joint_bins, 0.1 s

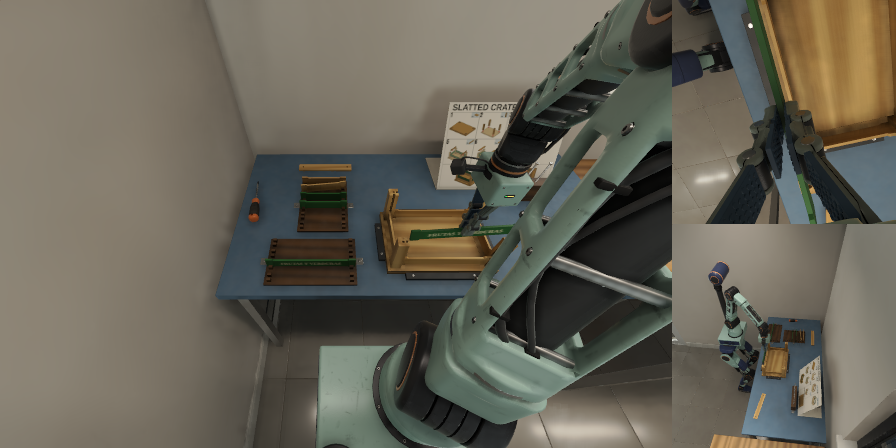R joints 26 10 -3 121 -1 49 -118, 361 -183 198, -2 -1 -100, 100 0 -2, 5. Torso joints 368. Base. Head 0 53. Camera -5 135 689, 61 0 -79, 0 -100 0

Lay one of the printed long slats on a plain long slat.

131 131 128 127 133 129 122 0 128 128 128 128 128 128
